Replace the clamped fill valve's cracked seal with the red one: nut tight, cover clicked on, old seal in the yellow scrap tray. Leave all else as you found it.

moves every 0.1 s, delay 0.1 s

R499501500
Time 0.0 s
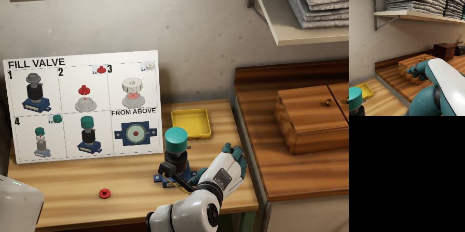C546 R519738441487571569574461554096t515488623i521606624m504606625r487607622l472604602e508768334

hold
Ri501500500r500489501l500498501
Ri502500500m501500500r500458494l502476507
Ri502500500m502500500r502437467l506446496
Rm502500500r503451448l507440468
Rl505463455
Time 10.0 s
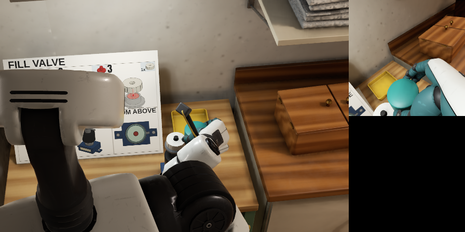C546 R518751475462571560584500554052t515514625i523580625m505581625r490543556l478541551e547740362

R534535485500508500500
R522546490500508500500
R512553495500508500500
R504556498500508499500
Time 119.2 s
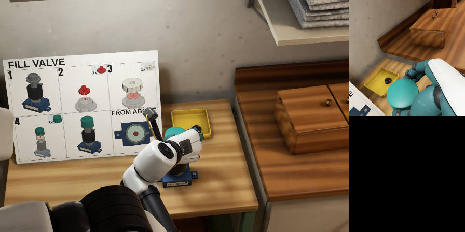C546 R501761482476570568594499534051t517514624i524580625m507580625r490542556l478541551e510745364

hold
hold
R502508499
R502503499
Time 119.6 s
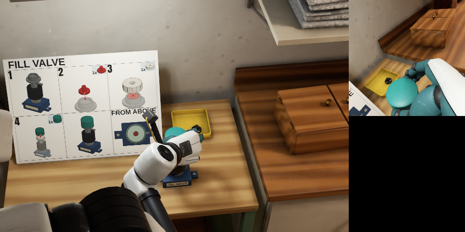C546 R501761482476569568594498534051t519514624i525580625m507580625r490542556l478541551e510745364

R502499499
R502495499
R502495499
hold
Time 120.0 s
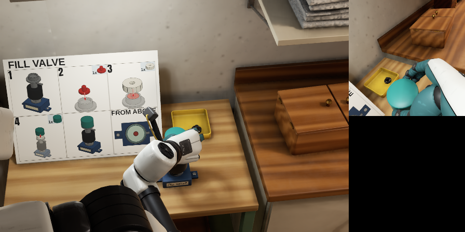C546 R501761482476571567594500534051t516514624i524580625m506580625r490542556l478541551e510744365

Rt504541487r500501499
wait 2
R502499499t502522496i499489499m500489498
R502501499t499500500i500499500m500499500
Rt500498500i500502500m500502500
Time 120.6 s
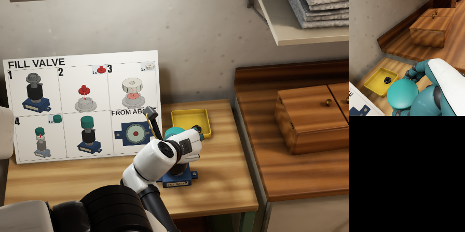C546 R501761482476570567594500534053t516512625i524580625m506580625r490543556l478541551e510744365

Rt500497500i500504500m500504500
Rt500490499i500510500m500510500r500498502l500499501
Rt499483499i500516500m500515500r500497504l500499503
Rt499489500i500509500m500509500r500500505l501497504
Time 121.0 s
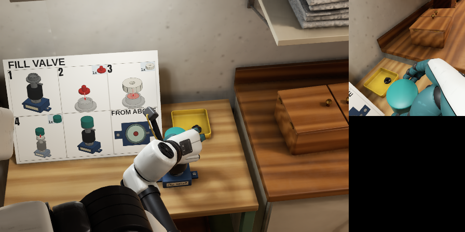C546 R501761482476570567594500534075t516501624i524591626m506591625r490541558l478541552e510744365

R501500499t499497500r500499504l501499506
R502498496r500500502l500500504
R503495493t500502500r500500502l501500503
R505493492r500500502l500500502
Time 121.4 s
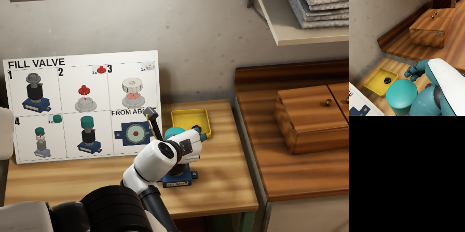C546 R501759481476570567594500534081t515498624i524594625m506594625r490541562l478539557e512744364

R505493491t500501500r500500502
R507493484r500500502l500500501
R511493475r500500502l501500501
R515491466r500500502
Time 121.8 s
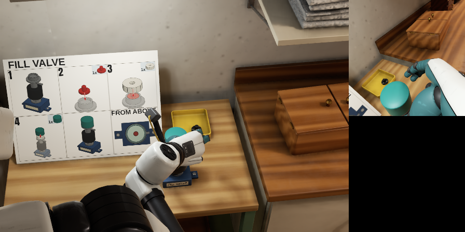C546 R503756474476570567594500534080t515499624i524594625m506594625r490541565l478539559e519741359

R517490461
R516491465
R512493473
R507496485
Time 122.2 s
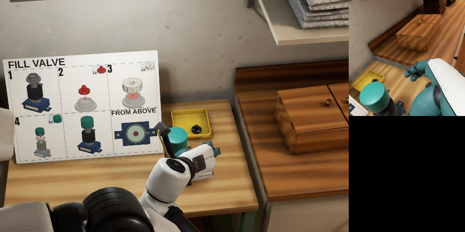C546 R508752461476570567594500534080t515499624i524594625m506594625r490541566l479539560e539725351

R504499494
hold
hold
hold
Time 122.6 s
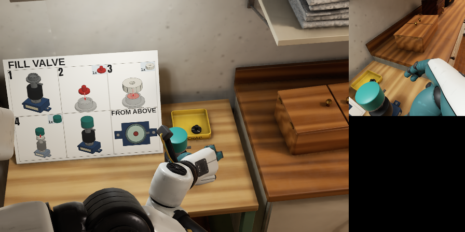C546 R509752459476570567594500534080t515499624i524594625m506594625r490541566l479539560e541722351

hold
hold
hold
hold
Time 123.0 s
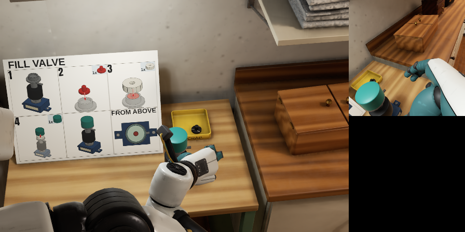C546 R509752459476570567594500534080t515499624i524594625m506594625r490541566l479539560e541722351

hold
hold
hold
hold
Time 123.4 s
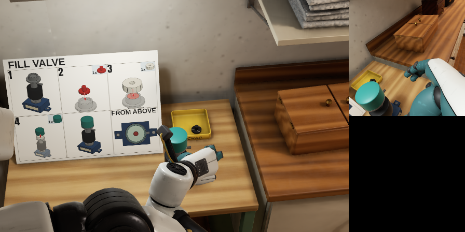C546 R509752459476570567594500534080t515499624i524594625m506594625r490541566l479539560e541722351

done
